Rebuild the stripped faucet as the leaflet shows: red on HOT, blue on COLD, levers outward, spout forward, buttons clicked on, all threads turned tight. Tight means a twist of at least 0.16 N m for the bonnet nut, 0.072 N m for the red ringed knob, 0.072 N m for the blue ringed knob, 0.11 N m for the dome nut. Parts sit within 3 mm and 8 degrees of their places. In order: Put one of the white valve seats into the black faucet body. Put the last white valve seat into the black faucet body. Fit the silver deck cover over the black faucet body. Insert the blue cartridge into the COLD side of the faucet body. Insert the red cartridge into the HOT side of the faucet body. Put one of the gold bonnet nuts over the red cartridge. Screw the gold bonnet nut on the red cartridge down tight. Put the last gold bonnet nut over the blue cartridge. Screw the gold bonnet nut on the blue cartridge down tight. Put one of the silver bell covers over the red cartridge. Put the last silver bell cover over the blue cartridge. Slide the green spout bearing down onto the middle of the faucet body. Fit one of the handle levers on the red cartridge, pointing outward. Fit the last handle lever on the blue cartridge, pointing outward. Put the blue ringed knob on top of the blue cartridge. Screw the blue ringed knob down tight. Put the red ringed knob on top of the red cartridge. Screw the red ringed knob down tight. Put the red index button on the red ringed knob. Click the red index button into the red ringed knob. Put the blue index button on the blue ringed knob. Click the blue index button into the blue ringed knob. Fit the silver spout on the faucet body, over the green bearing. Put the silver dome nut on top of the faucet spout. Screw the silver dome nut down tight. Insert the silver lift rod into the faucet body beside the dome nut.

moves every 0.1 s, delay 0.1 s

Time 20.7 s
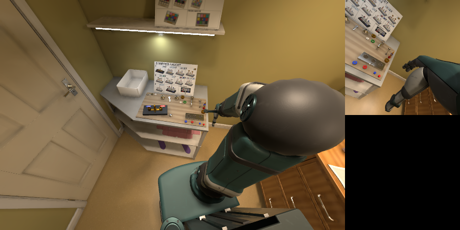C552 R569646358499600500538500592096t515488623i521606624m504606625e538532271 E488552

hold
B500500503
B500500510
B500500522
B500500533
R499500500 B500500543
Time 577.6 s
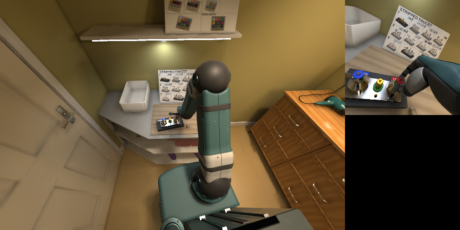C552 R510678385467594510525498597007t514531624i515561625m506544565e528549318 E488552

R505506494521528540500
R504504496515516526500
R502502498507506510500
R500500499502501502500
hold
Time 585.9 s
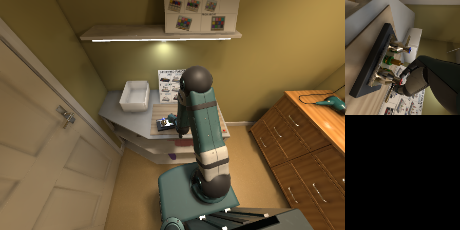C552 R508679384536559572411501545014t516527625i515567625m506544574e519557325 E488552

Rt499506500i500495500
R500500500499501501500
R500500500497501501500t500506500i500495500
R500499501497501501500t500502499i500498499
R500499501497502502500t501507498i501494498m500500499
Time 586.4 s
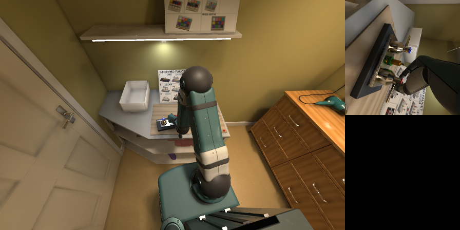C552 R508679384536561570411501546008t515531625i515564626m506544575e520556324 E488552

R500499501495503503500t501512496i501489496m500500497
R500498502491505505500t501514496i502487496
R501497504481515514500m500500497
R501496507471527523500m500500497
R503495507470535528500m500500497
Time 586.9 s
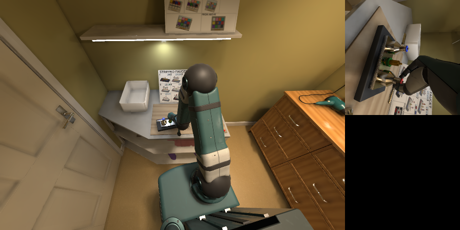C552 R509679385535580549420499560006t515532624i516562625m506544571e523550318 E488552

R503496506474540529500t502513496m500500497
R505498505481544531500
R506499503487546532500m500500497
R506500501493546533500
R507501499499545534500m500500497
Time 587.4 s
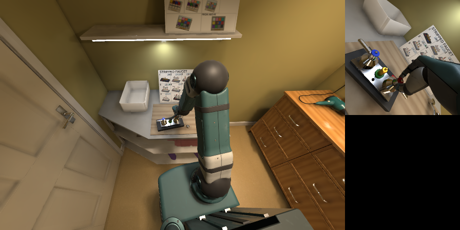C552 R509678385497600500485499599006t514532624i516562625m506544567e527548317 E488552

R507502497505543536500
R506504495511540538500t503513496m500500497
R505506494518535541500
R505506494522528540500
R504504496516516526500
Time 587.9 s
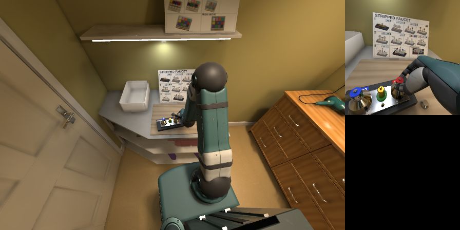C552 R510679385444573538555498584006t515532624i516562625m506544563e527558329 E488552

hold
hold
hold
Rt501510497i501491497m500501500
Rt500503499i500497499m500501500
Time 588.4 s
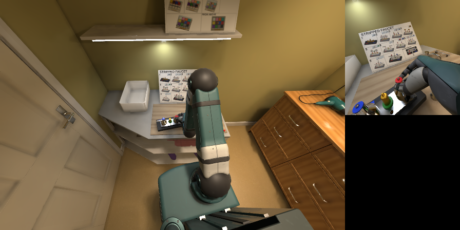C552 R510679384437560550562499578009t515531624i516563625m506545563e527562332 E488552

Rt500499500i500501500m500499500
Rt500497500i500503500m500499500
Rt500497500i500504500
hold
Rt500498500i500501500m500500502
Rm500500506
R499499500498498497500i499500500m500499507
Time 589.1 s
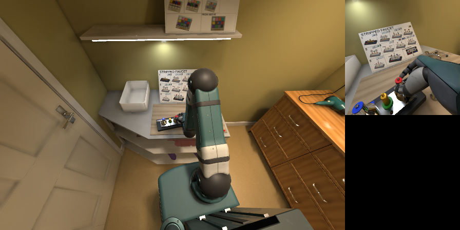C552 R510679384437560550562499578013t515527624i516566625m506544565e527562332 E488552

R497498503489489482500i500501500m500498505
R496495506480478466500m500500505
R496493506480467458500m500501504
R496494504485460458500m500501504
R495497503492456461500
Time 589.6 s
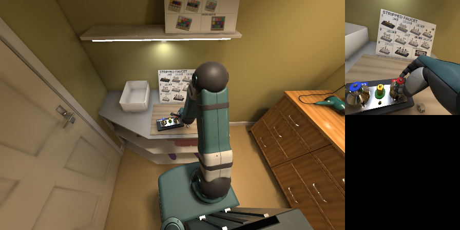C552 R510678385470595509522497598014t515527624i516567625m506543573e528549318 E488552

R493498501498453463500
R493500498505452465500
R494501497511452466500
R495502495518454468500
R496503493525457468500
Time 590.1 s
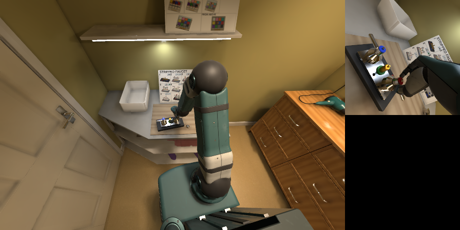C552 R509678385522596516446499584014t515527624i516567625m506543574e525548316 E488552

R497505492533462470500
R498506492536469473500
R499504495525482483500
R500501498511494493500
hold
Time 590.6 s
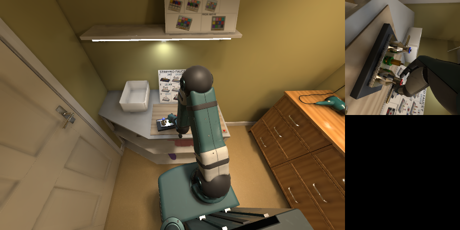C552 R509679384536560571411501545014t515527624i516567625m506543574e520556324 E488552

R500501499500500500500
R500501500t500505500i500496500
R500500500498501501500
R500499500497501501500t500505500
R500500500497501501500t500499500i500496500
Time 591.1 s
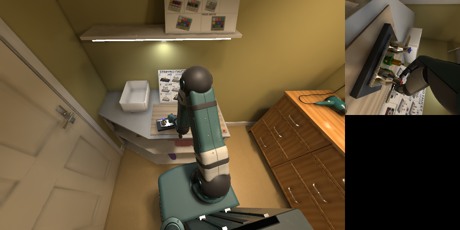C552 R508679384536561571411501545009t515530625i516564625m506543574e520556324 E488552

R500500501497502502500i500496500
R500499501495503503500t500503499i500499499
R501498501491505505500t500509498i500495498m500500498
R502497504481515514500t501513497i501490497m500500497
R501496507471527523500t501513496i502488496m500500497
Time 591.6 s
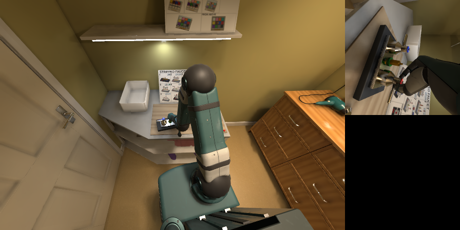C552 R509679384536575555417499555006t515532624i515563625m507543573e522552320 E488552

R502495507469536528500m500500497
R503496507474541530500i502488496m500500497
R505498505481544531500m500500497
R506499503487546531500m500500497
R507500501494546532500
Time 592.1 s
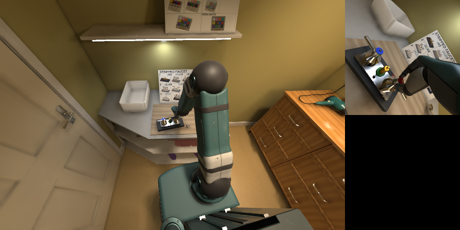C552 R509678385503600501476499597006t515532624i516562625m507544568e527548317 E488552

R507501499499545534500i501489497m500500497
R507502497505543536500
R507503496511540538500t502512497i502488497m500500497
R505505494518535541500
R505506494522528540500
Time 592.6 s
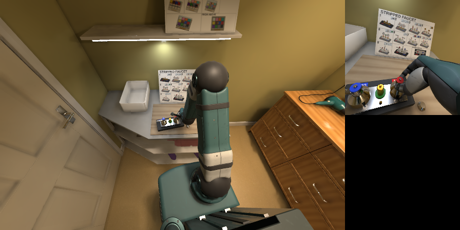C552 R510679385448579532550498587006t515532624i516562625m507544564e528554324 E488552

R504504496516516526500m500501499
R502502498507506511500
hold
hold
hold
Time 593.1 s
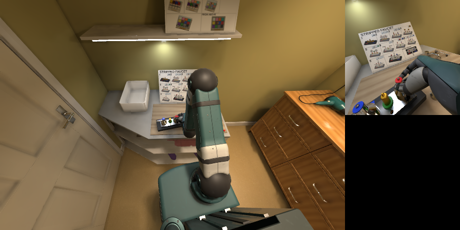C552 R510679384437559550562500578007t516532624i516562625m507545563e527563332 E488552

Rt500506498i500494498
Rt500499500i500499500
Rt500498500i500502500
Rt500496500i500504500
hold
Ri500502500m500500501
Ri500501500m500499505
Rt500499500m500498507
R498498502494494490500m500499507
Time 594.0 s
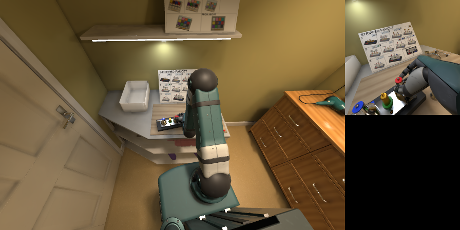C552 R510679384437559550562499578013t515527624i516566625m507544565e527563332 E488552

R497496506483483472500i499500500m499500505
R497494507479472460500m499501503
R496494505482464458500m500500502
R495496504488458460500m500500502
R494497502495454462500
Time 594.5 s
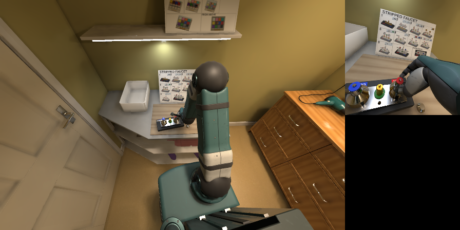C552 R510679386464592514530497595014t515527624i515567625m506543573e528550320 E488552

R494499499502452464500m500501501
R494500497508451466500
R494502496514453467500
R495503494521455468500
R497504492529459469500
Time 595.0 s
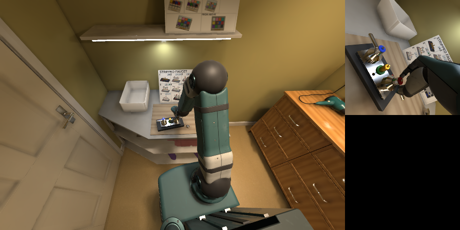C552 R509678385522596515446499584014t515527624i515567625m506544574e525548316 E488552

R498505492537464470500
R498505493532475477500
R499503496517488488500
R500501499505497497500
hold
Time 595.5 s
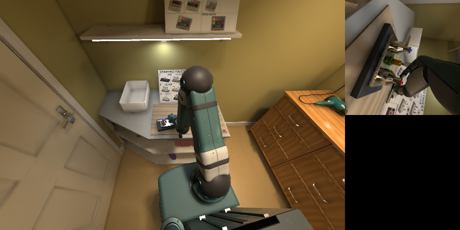C552 R509679384537559572411501545014t515527624i515567625m506544574e520557325 E488552

hold
R500500500499501501500t500505500i500495500
R501499500498501501500
R501499500497502502500t500505500i501494500
R500500501496502502500t500502500i500499500
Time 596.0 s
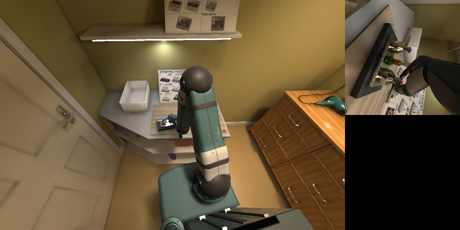C552 R509679384537561571411501545009t515530624i515564626m506544574e520556324 E488552

R500499501495503503500t500504499i501494498
R500498502492505505500t501509497i502490496m500500497
R501497505481515514500t501512496i502486496
R502496507470526522500i502488496m500500497
R503496506469535528500m500500497
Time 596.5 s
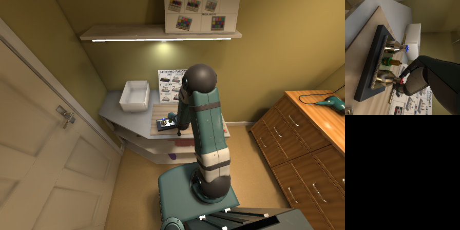C552 R509679385535580549420499560007t515531624i516561625m506544572e523550318 E488552

R503497506474541530500m500500497
R505498505481544531500m500500497
R506498503488546531500
R506500501494546533500t502512497m500500497
R506501499499545534500
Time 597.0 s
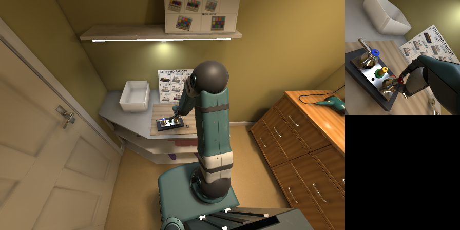C552 R510678385497600500485499599007t515531624i516561625m507544568e527548317 E488552

R507502497505543536500
R506503496511540538500t503512497m500500497
R505505495518535541500
R505506494522528540500
R504504496516516526500
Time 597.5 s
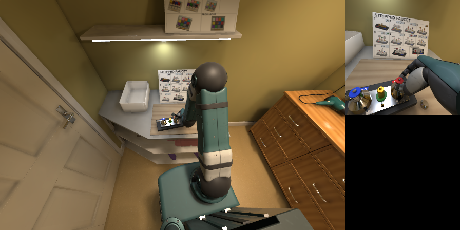C552 R510679385448579532550498586007t515531624i516561625m507544564e528554324 E488552

hold
R501500500502501502500
R500500500
hold
Rt501510497i500492498m500501500
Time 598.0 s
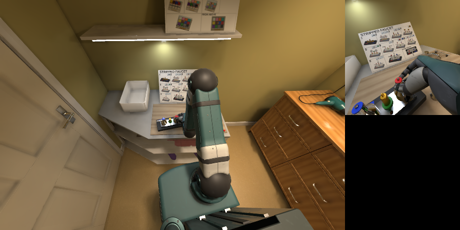C552 R510679384437559551562499578007t516531624i516561625m507544563e527563332 E488552

Rt500503499i500497499
Rt500499500i500501500m500499500
Rt500497500i500503500m500499500
Rt500497500
Ri500502500
Rt500498500m500500502
Rt500499500i500501500m500500506
R500500500498498497500i500502500m500500507
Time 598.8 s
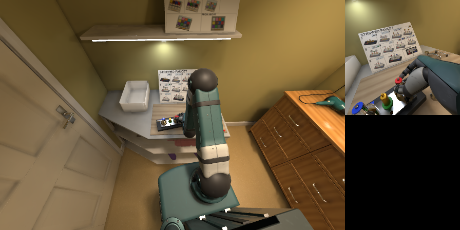C552 R510679385437559551562499578013t515527624i516565625m507544564e527563332 E488552

R497498503488489481500m500500507
R496495506479477465500m499500505
R496493505480467458500
R496494504485461459500m500500502
R494497504492456461500
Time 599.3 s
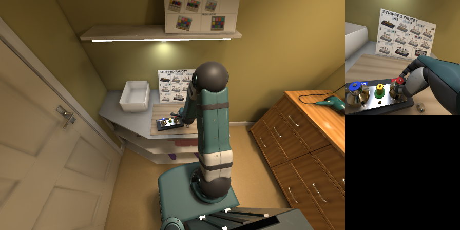C552 R510679385470595509522498598014t515526624i516567625m506543573e528549318 E488552

R493498501498453463500
R494500498505452465500
R494501497511452467500
R495502495518454468500
R496503493525456468500
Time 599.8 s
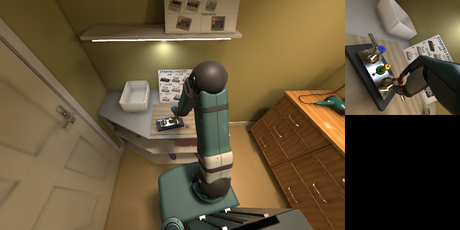C552 R509678385522596515447499584014t515526624i516567625m507543574e526548316 E488552

R497505492533461469500
R498506492536469473500
R499504494525482483500
R500501497511494493500
hold
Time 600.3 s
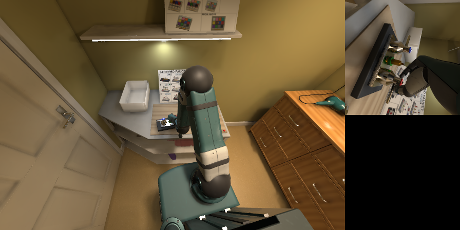C552 R509679384537560571411501545014t515526624i516567625m507543574e520556324 E488552

R500500500500500500500
R500501501
Rt500505500i500497500
R501500500499501501500
R500499500498501501500t500505500i500497500
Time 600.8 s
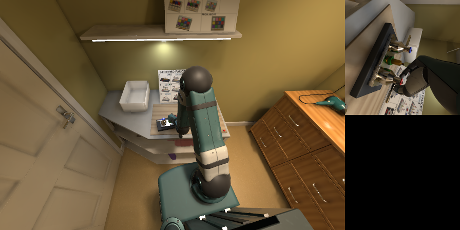C552 R509679384536560572411501545011t515529624i516566625m507543574e520557325 E488552

R500499501497501502500t500504500i500496500
R500499501496502502500t500499500
R500499501495503503500t500501500i499500500
R500499502492505505500t500507498i500496499
R501498505480515514500t501512496i501491497m500500497
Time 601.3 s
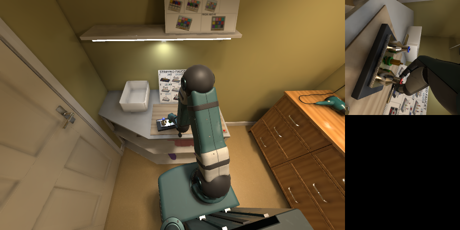C552 R509679384537566565413500549009t515530625i515564625m507543574e520555323 E488552

R501496507470527523500t501514496i502488496
R502495507470535528500m500500497
R503496506475540529500m500500497
R505498505481544531500t502513496m500500497
R506498503487546532500m500500497
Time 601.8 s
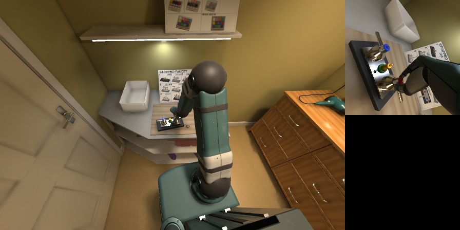C552 R509679385519598511452499588006t515532624i516562625m507544569e525548316 E488552

R506500501494546533500m500500497
R506501499499545534500
R507502498505543536500m500500497
R507503496511541539500
R505505495518535541500
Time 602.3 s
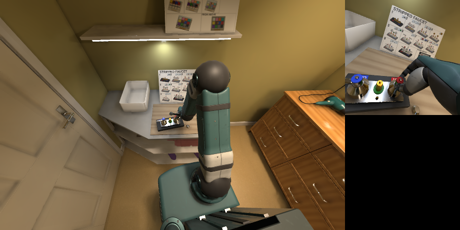C552 R510679385462591515533498595006t515532624i516562625m507544565e528549319 E488552

R505506495522528539500m500501498
R504504496516516526500
hold
hold
hold
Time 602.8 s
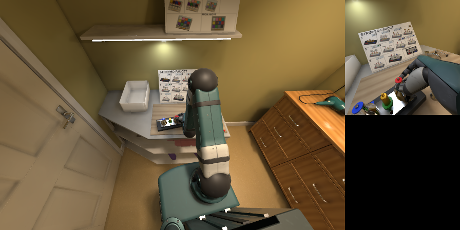C552 R510679385437560550562499578007t515532624i516562625m507545563e527562332 E488552

R500500500500500500500t501510498i501492498
Rt500503499i500497499
Rt500499500i500501500
Rt500497500i500503500
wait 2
R500500501498498497500t500498500m500500502
R498498504489489482500m500499506
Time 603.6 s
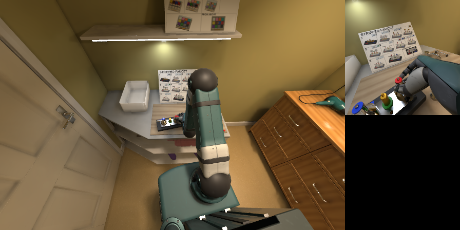C552 R510679385438561549562499579012t515528624i515565625m507545563e527562331 E488552

R496495506480477466500i500501500
R495493505480467458500t500499500m499500505
R495494504485460458500m499501504
R495497503491456461500
R494498501498453463500m500500502
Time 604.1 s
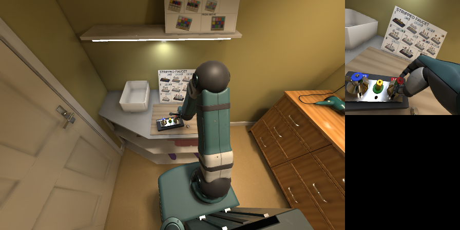C552 R510679385482598503505498600014t515527624i515567625m506544571e528549317 E488552

R494500498505452465500m500500502
R494501497511452467500m500500502
R494502495518454468500m500500502
R496503493525457468500
R498505492533462470500m500500501
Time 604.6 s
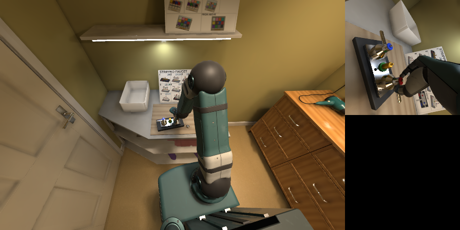C552 R509679385529591528433499574014t515527624i515567625m506544573e525549316 E488552

R498506492536469473500
R498504495525482483500
R500501498511493493500
R501500499
R501500499500500500500
